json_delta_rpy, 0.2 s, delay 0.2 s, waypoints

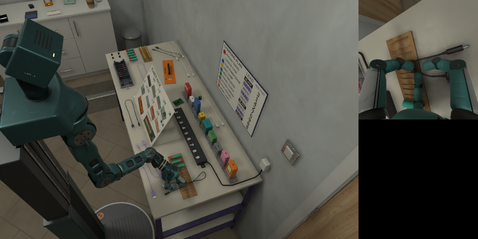R 435 -32 11, 31 -33 -89, -60 66 -45, 20, tips 0 -18 136, 16 9 136, -15 8 136. Base. Camera 226 -608 1298, 22 60 -77, 95 -32 1

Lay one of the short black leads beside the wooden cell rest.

{"arm": {"position": {"x": -1.5, "y": 2.3, "z": 3.5}, "rotation": {"roll": -0.1, "pitch": -0.1, "yaw": 0.5}, "grip": 0.14, "thumb": {"thumb_x": 0.0, "thumb_y": -0.1, "thumb_z": 0.0}, "index": {"index_x": 0.6, "index_y": 0.3, "index_z": -0.3}, "middle": {"middle_x": -3.0, "middle_y": 2.0, "middle_z": 1.8}}, "base": {"forward": 0.2, "left": 0.0, "turn_left": 0.0}}
